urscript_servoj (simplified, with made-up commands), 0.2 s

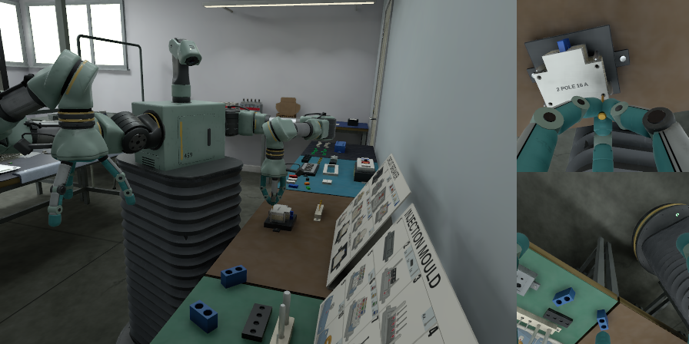R joints 154 86 -126 115 -136 150 30, 314 -478 241, 0 0 -100, -49 87 0, 142, tips 0 -82 147, 71 41 147, -71 41 147. L joints 89 35 -87 135 -125 112 15, 340 120 93, 0 0 -100, 66 -75 0, 0, tips 0 8 147, 8 -4 146, -6 -3 147. Torso joints 318. Base. Camera 958 -755 485, -59 76 -26, 78 62 4
right: servoj([2.6950, 1.4973, -2.2044, 1.9986, -2.3672, 2.6117, 0.5203])
right: rq_move(0)
right: set_thumb([0.000, -0.082, 0.147])
right: set_index([0.071, 0.041, 0.147])
right: set_middle([-0.071, 0.041, 0.147])
left: servoj([1.5619, 0.6062, -1.5257, 2.3601, -2.1881, 1.9567, 0.2669])
left: rq_move(255)
left: set_thumb([0.000, 0.008, 0.147])
left: set_index([0.008, -0.004, 0.146])
left: set_middle([-0.006, -0.003, 0.147])
set_torso([0.318])
set_base([0.000, 0.000, 0.0000])

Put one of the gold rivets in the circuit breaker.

right: servoj([2.6948, 1.4972, -2.2043, 1.9989, -2.3667, 2.6114, 0.5211])
left: servoj([1.5507, 0.6060, -1.5326, 2.3675, -2.2012, 1.9518, 0.2762])
left: set_thumb([0.000, 0.004, 0.144])
left: set_index([0.002, -0.001, 0.143])
left: set_middle([0.000, 0.000, 0.143])
set_base([0.000, 0.000, -0.0005])
